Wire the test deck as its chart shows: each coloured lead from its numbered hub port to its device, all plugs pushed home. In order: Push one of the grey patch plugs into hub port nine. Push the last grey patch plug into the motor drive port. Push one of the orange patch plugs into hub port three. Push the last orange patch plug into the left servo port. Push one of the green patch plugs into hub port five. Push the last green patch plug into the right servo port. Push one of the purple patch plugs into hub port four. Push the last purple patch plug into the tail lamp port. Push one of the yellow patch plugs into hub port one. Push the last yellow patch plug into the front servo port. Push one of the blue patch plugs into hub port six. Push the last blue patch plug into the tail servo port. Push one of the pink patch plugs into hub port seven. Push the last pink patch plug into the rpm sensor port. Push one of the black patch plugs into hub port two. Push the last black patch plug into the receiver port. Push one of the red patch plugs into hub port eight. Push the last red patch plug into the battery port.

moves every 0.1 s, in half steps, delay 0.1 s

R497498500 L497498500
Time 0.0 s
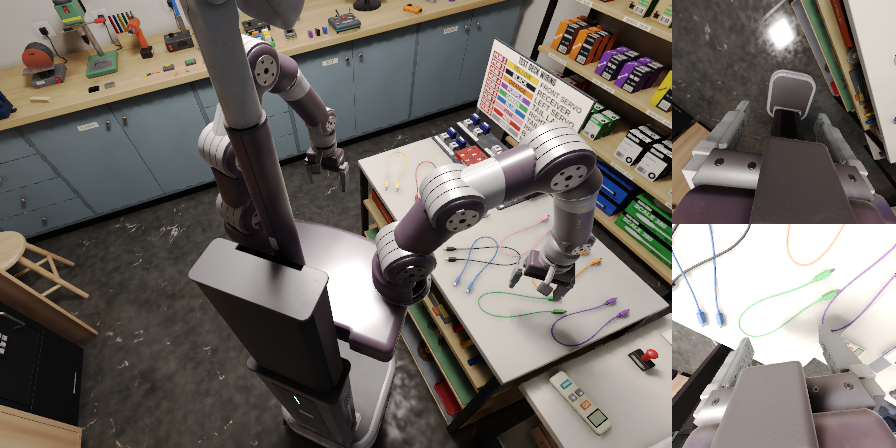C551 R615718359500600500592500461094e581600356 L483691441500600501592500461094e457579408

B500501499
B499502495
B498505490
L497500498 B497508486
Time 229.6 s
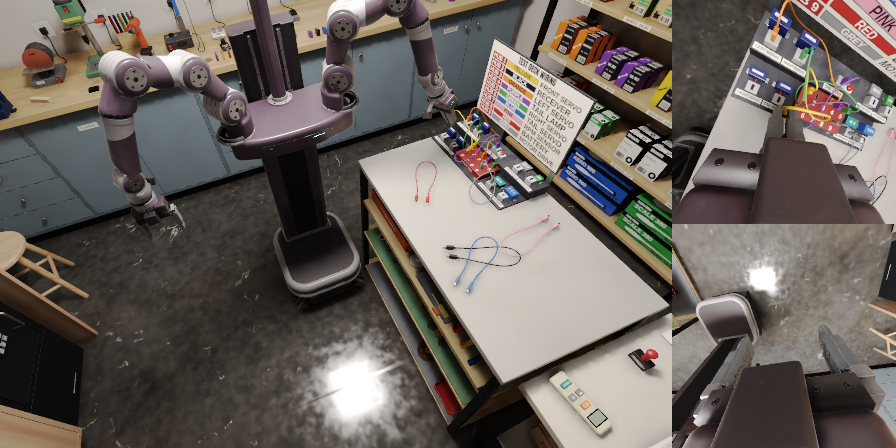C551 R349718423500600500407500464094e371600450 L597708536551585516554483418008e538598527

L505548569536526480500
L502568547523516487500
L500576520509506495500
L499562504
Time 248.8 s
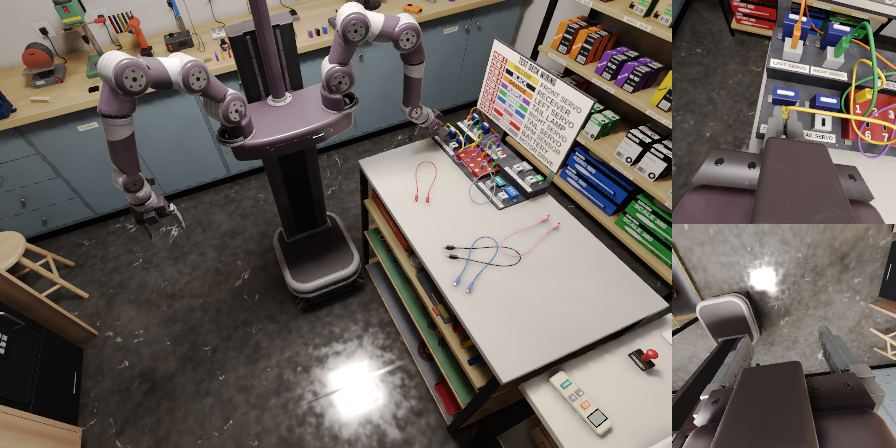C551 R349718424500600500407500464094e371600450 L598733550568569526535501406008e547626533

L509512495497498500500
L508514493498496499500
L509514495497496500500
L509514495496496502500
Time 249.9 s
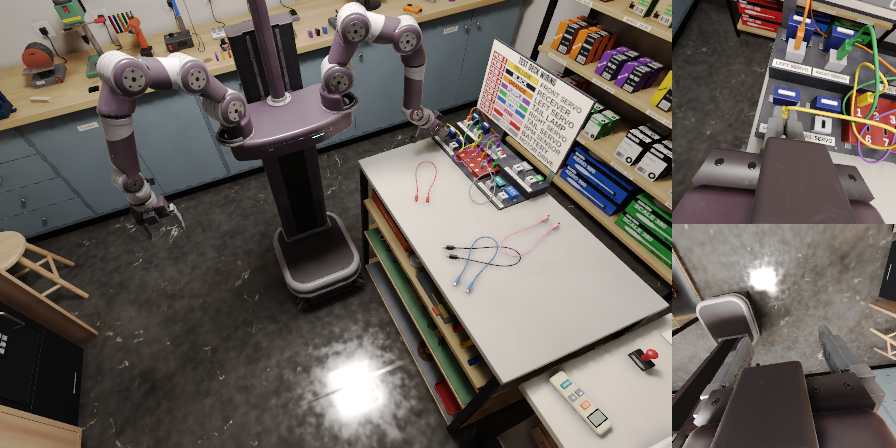C551 R349718424500600500407500464094e371600450 L598733550567568530540501408008e548627531

L509516495498510503500
L509512495499512502500
L508512493497512500500
L508512493497512500500
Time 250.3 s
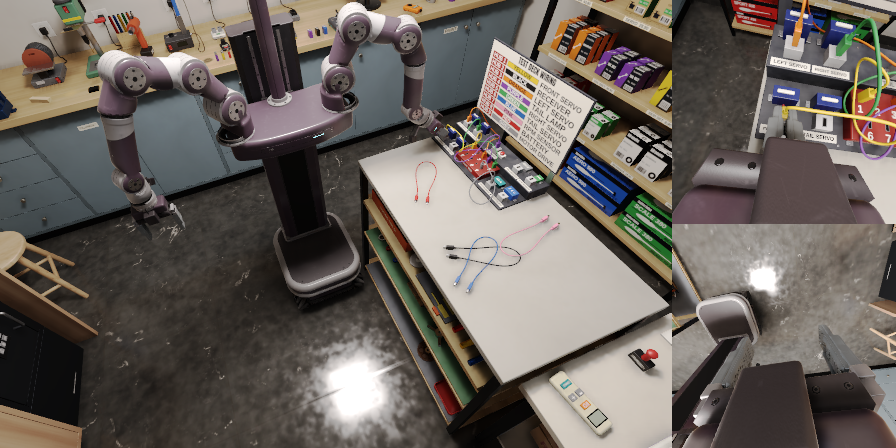C551 R349718424500600500407500464094e371600450 L598734550568569526535501406008e548627533

L508514493497512500500
L508516493497510500500
L508516493498508503500
L508516493498506503500
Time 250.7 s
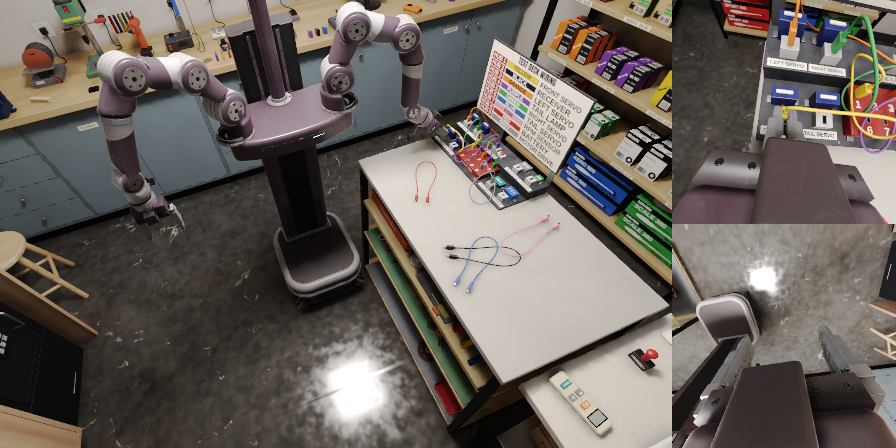C551 R349718424500600500407500464094e371600450 L598734550570568522529500404008e547628535

hold
hold
hold
L508514493
L508504493
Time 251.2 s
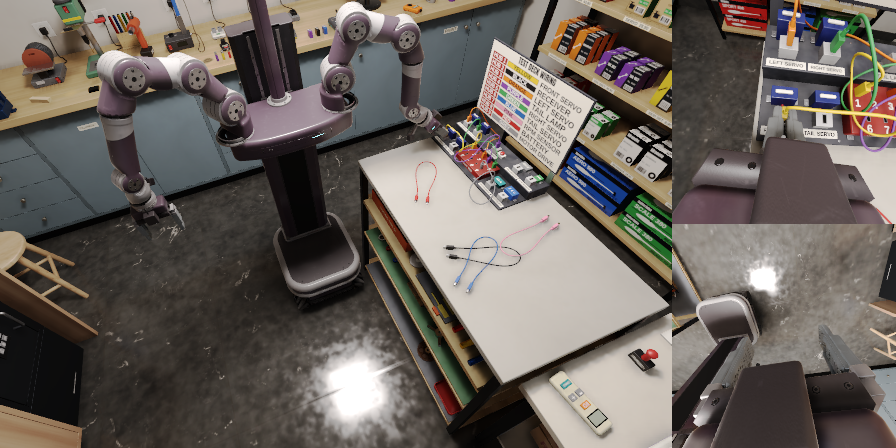C551 R349718424500600500407500464094e371600450 L598734551570568521528500404008e547628536

L508496493
hold
hold
hold
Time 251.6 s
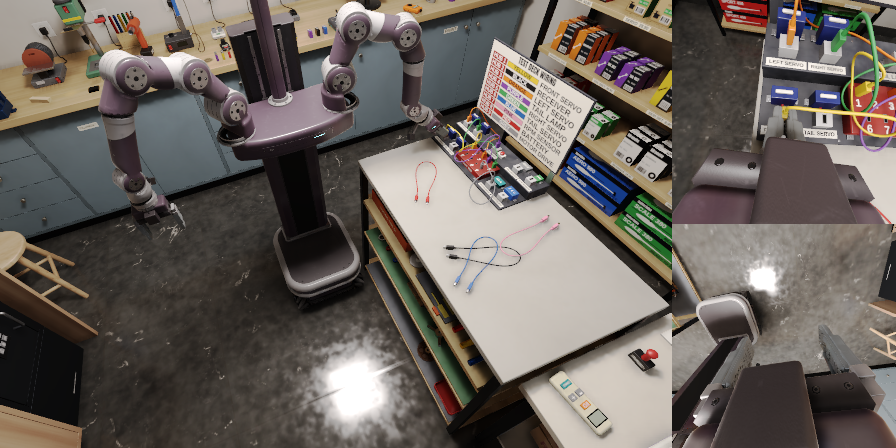C551 R349717424500600500407500464094e371600450 L598734551568570520528500404008e547626536

L500498497500500500500
hold
hold
hold
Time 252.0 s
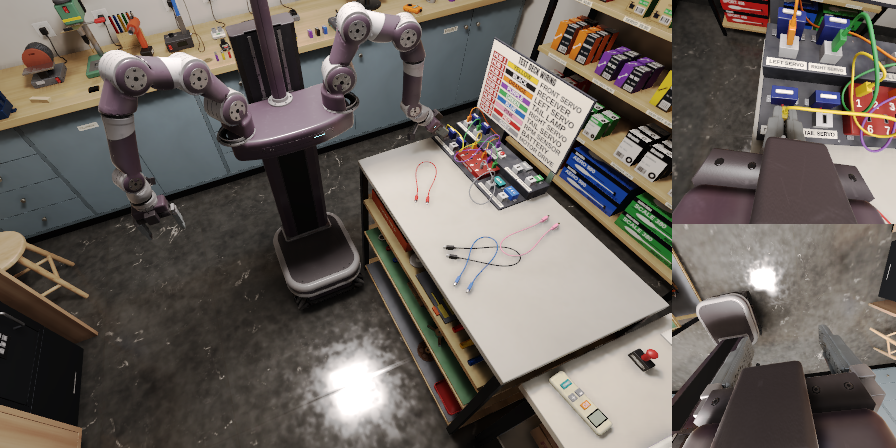C551 R350717424500600500407500464094e371600450 L598734551568570521529501404008e547626536

L498498499500500500500
hold
hold
hold
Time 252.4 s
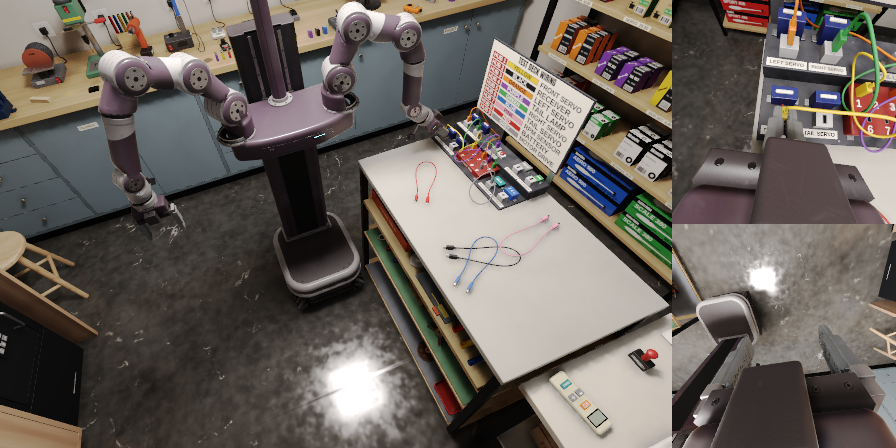C551 R349717424500600500407500464094e371600450 L598734551568570521529501404008e547626536

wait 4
L499498502500500500510
hold
hold
L500500500
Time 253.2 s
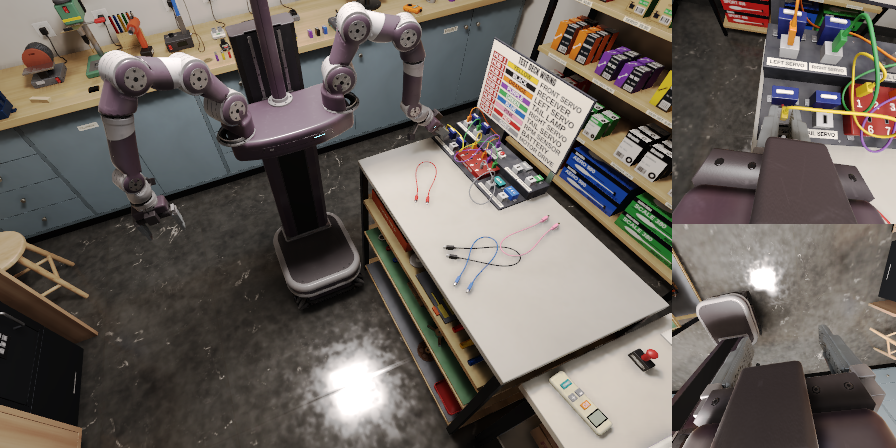C551 R349718424500600500407500464094e371600450 L598734551568570521529501404018e547626536

hold
hold
L498496499
L490480493498504496500
L478458486
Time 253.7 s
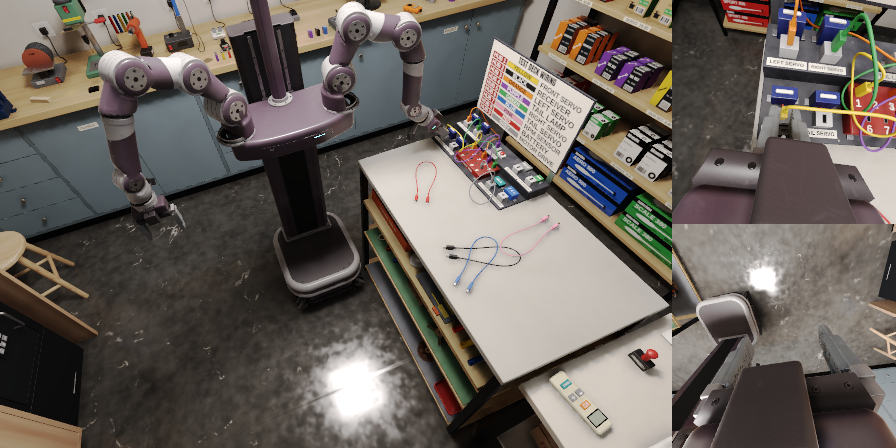C551 R349718424500600500407500464094e371600450 L598733550568570521528501404018e547626536

L461434472
L449422455
L452432428493496502500
L463452403486490505500
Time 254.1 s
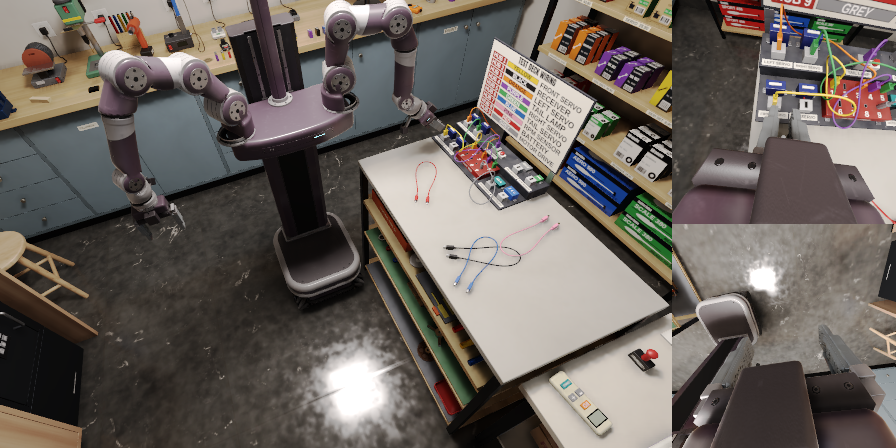C551 R349718424500600500407500464094e371600450 L589719542569569519528499404018e539614531

L477472389480484507500
L486484383474480508500
L489490380467476510500
L490494381463474512500
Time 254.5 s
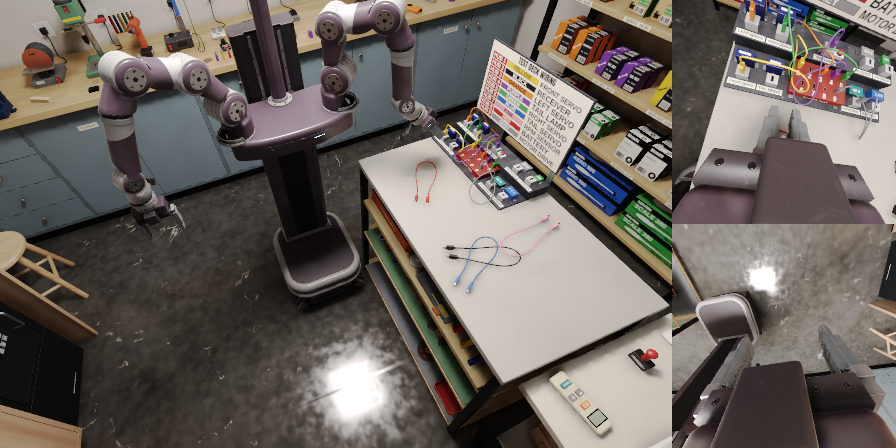C551 R349718423500600500407500464094e371600450 L584714518564575516540485410018e532604515

L492496380459474514500
L494498380455472516500
L495498382453472519500
L494500384450474522500
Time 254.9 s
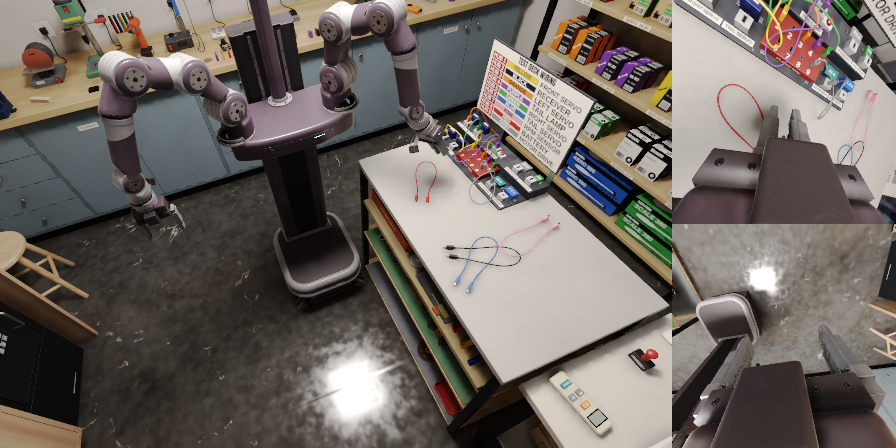C551 R349718423500600500407500464094e371600450 L583713492554584504560465428018e530601505

L495500385449476524500
L496498388446476527500
L496496388448480531500
L496498388449484534500
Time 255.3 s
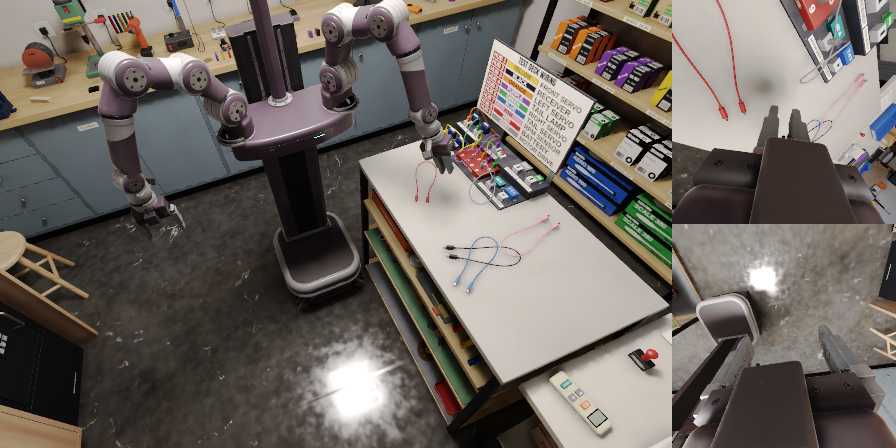C551 R349718423500600500407500464094e371600450 L582713468540590481578456456018e530602500

L497498386449486537500
L497496386452488539500
L496496384454494540500
L496498384457498540500
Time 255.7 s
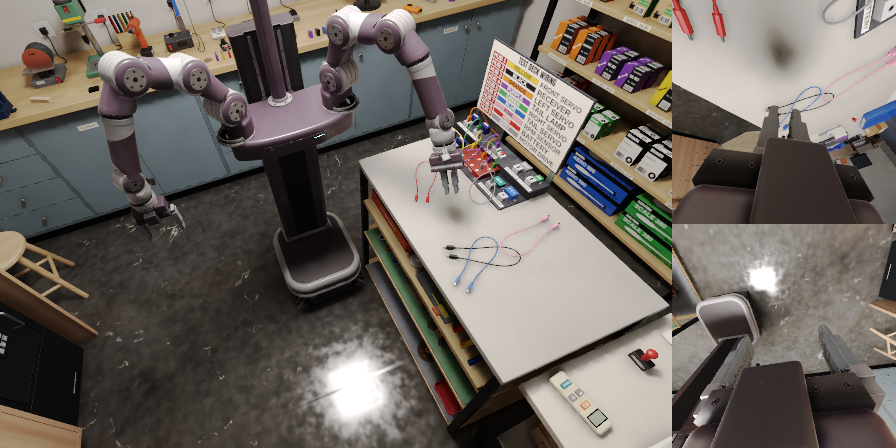C551 R349718423500600500407500464094e371600450 L581713444519586453592467478018e535609497

L496496384462500539500
L496496381466502537500
L496498391473504532500
L496498406479504527500
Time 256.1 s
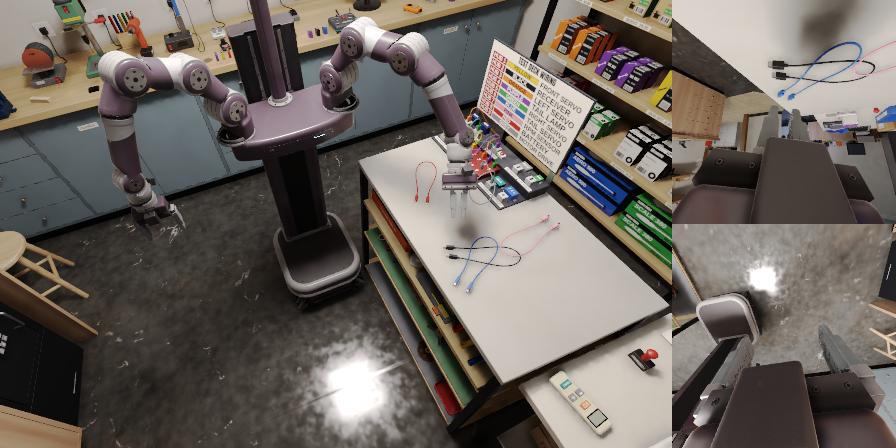C551 R349718423500600500407500464094e371600450 L581713418497574433598489483018e543620489

L498496430485502516500
L497496455490502510500
L499496479
hold
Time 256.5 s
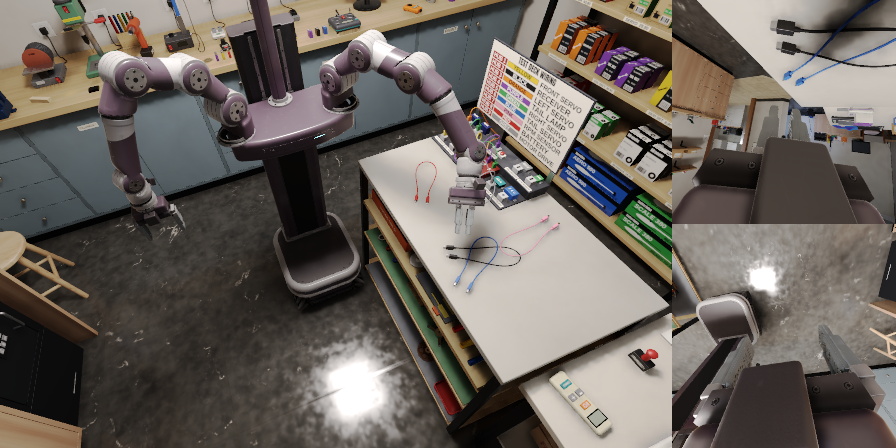C551 R349718423500600500407500464094e371600450 L580713405487568428598499481018e547630482

hold
L500498500
L501498498498498499528
L498508486
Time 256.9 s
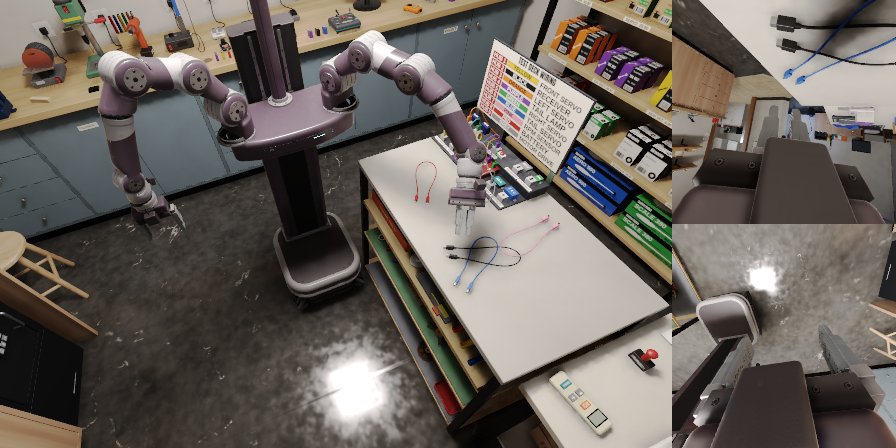C551 R349718423500600500407500464094e371600450 L580713404487567427598498481018e548631481

L496518469497500500500
L493530450496500502500
L492540435493498502500
L489546429492498504500
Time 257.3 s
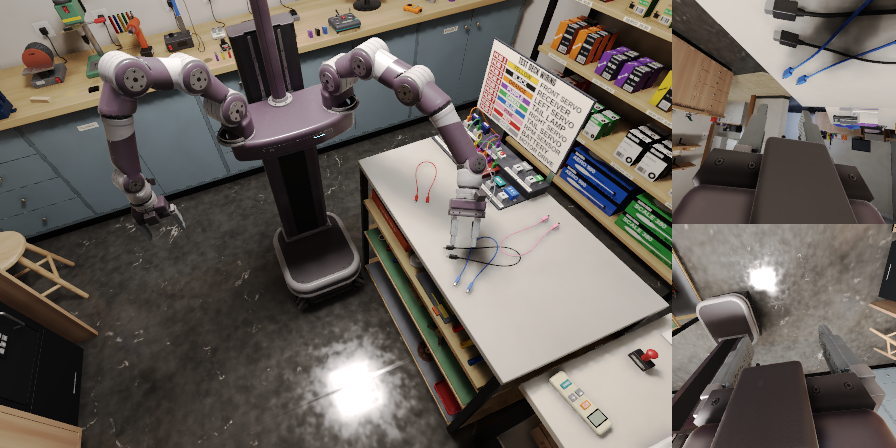C551 R349718423500600500407500464094e371600450 L580718396487566426598499481046e547637478

L491550433492498504500
L493552450
L498552470494498501500
L500542487496498499500
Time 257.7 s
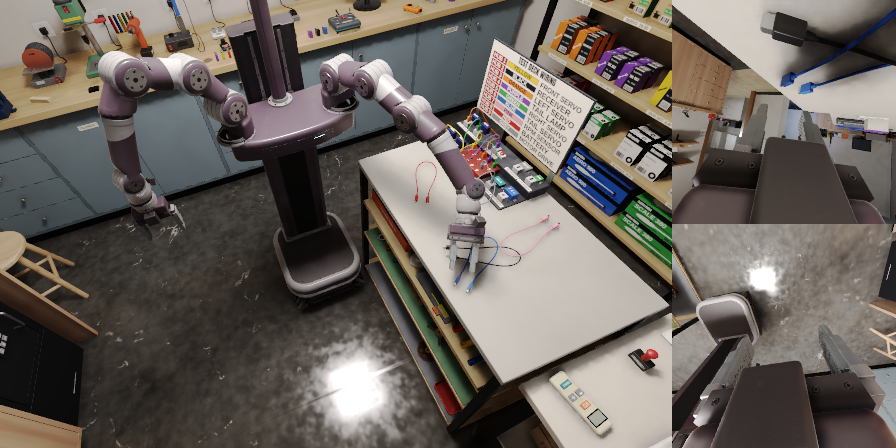C551 R349718423500600500407500464094e371600450 L578730383485562423598501482046e547656471

L500530497
L500514503
L500504503
hold
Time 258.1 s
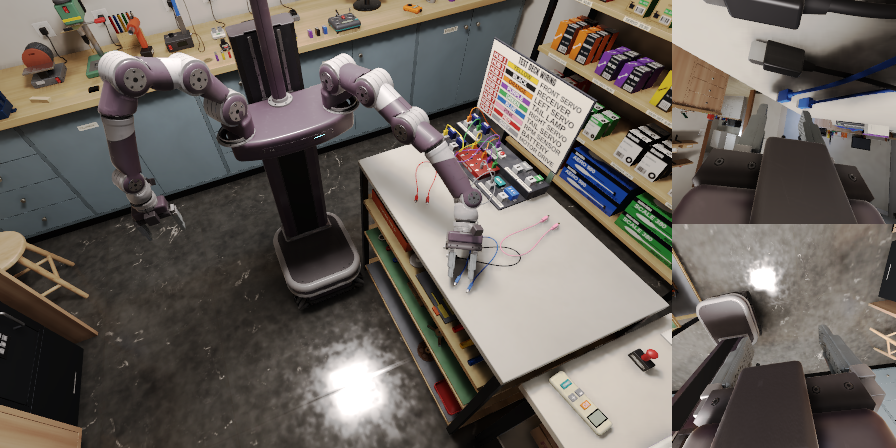C551 R349718423500600500407500464094e371600450 L578735382486561422598500482046e546665470

hold
L500498503500500500484
L499500504
L498506506
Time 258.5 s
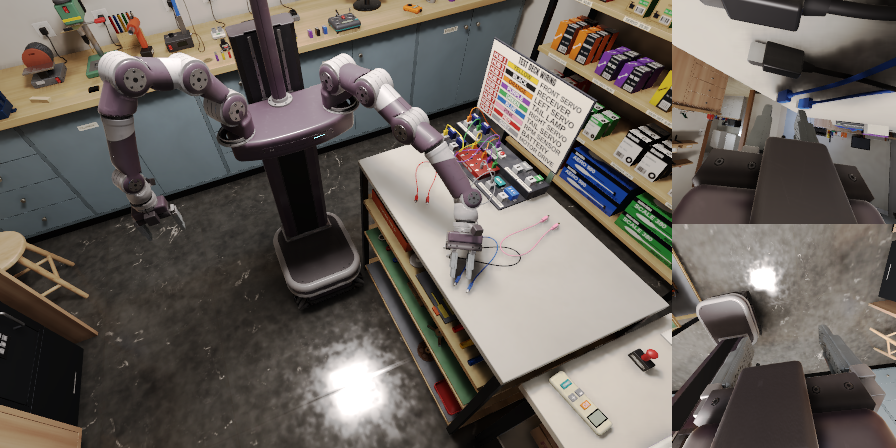C551 R349718423500600500407500464094e371600450 L578735382486561422598500482030e546665470

L499508504
L500510503
L500508503
L500508503
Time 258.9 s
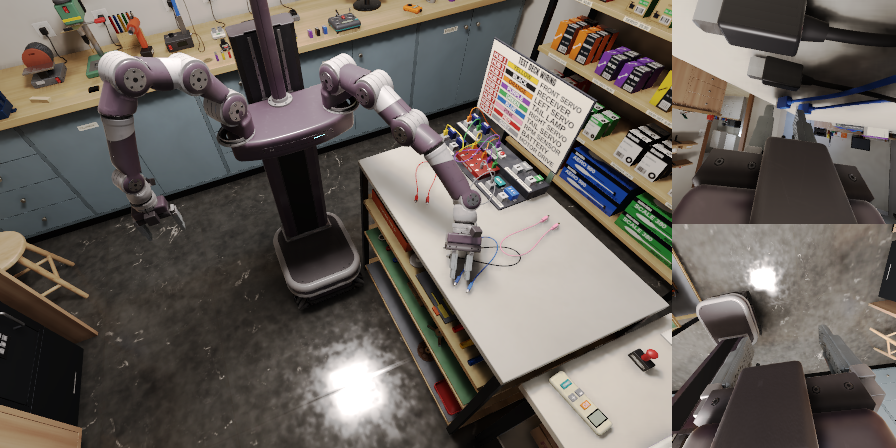C551 R349718423500600500407500464094e371600450 L578738382486562422598500482030e546667471

L499508502
L499510502
L499510502
L500508503
